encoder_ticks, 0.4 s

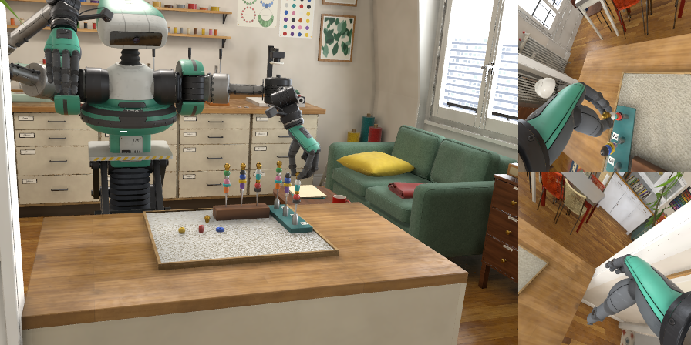R joints 110 41 -69 87 -107 95 -137, 575 -176 424, 0 0 -100, 100 0 0, 96, tips 15 -12 123, 21 106 124, 4 106 125, -13 107 122, -28 104 102. L joints 99 72 -92 93 67 -80 66, 545 432 183, -13 -12 -99, -73 -66 17, 10, tips 15 -32 124, 23 -55 125, 7 -58 125, -10 -43 56, -22 -42 51. Torso joints 291. Base. Camera 1923 -144 563, -92 30 -25, 30 95 5
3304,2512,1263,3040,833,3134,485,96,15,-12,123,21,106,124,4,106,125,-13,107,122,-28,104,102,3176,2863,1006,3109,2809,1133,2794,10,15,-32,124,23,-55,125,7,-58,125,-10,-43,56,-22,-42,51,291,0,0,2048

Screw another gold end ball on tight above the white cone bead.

3304,2512,1263,3039,833,3133,484,96,15,-12,123,21,106,124,4,106,125,-13,107,122,-28,104,102,3148,2900,1040,3092,2919,1256,2407,0,15,-42,121,23,-54,125,6,-52,122,-11,-42,56,-22,-42,51,291,0,0,2048
